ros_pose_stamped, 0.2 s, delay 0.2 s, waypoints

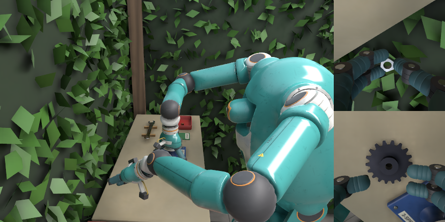R 399 2 49, 0 1 -100, 82 -58 -1, 41, tips 0 -31 130, 12 28 130, -12 27 131. L 569 165 94, 66 -44 -61, 67 71 22, 6, tips 0 13 145, 12 -9 147, -12 -12 146. Base. Camera 355 895 652, 6 -92 -39, -100 -6 -1
right_pose: {position: {x: 0.3993, y: 0.0019, z: 0.0488}, orientation: {x: -0.888, y: -0.459, z: 0.000, w: 0.005}}
right_gripper: {position: 0.0411}
right_thumb: {thumb_x: 0.0000, thumb_y: -0.0308, thumb_z: 0.1300}
right_index: {index_x: 0.0115, index_y: 0.0276, index_z: 0.1304}
right_middle: {middle_x: -0.0115, middle_y: 0.0272, middle_z: 0.1307}
left_pose: {position: {x: 0.5694, y: 0.1645, z: 0.0938}, orientation: {x: 0.375, y: 0.814, z: -0.068, w: 0.438}}
left_gripper: {position: 0.0065}
left_thumb: {thumb_x: 0.0000, thumb_y: 0.0129, thumb_z: 0.1451}
left_index: {index_x: 0.0115, index_y: -0.0089, index_z: 0.1470}
left_middle: {middle_x: -0.0115, middle_y: -0.0124, middle_z: 0.1458}
base: {forward: 0.0000, left: 0.0000, turn_left: 0.000}

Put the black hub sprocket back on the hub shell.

right_pose: {position: {x: 0.3982, y: 0.0021, z: 0.0268}, orientation: {x: -0.888, y: -0.459, z: 0.001, w: 0.006}}
right_gripper: {position: 0.0403}
right_thumb: {thumb_x: 0.0000, thumb_y: -0.0293, thumb_z: 0.1296}
right_index: {index_x: 0.0115, index_y: 0.0277, index_z: 0.1305}
right_middle: {middle_x: -0.0115, middle_y: 0.0273, middle_z: 0.1305}
left_pose: {position: {x: 0.5688, y: 0.1645, z: 0.0936}, orientation: {x: 0.372, y: 0.818, z: -0.069, w: 0.434}}
left_gripper: {position: 0.0000}
left_thumb: {thumb_x: 0.0000, thumb_y: 0.0049, thumb_z: 0.1420}
left_index: {index_x: 0.0115, index_y: -0.0031, index_z: 0.1444}
left_middle: {middle_x: -0.0115, middle_y: -0.0057, middle_z: 0.1431}
base: {forward: -0.0001, left: -0.0002, turn_left: 0.000}
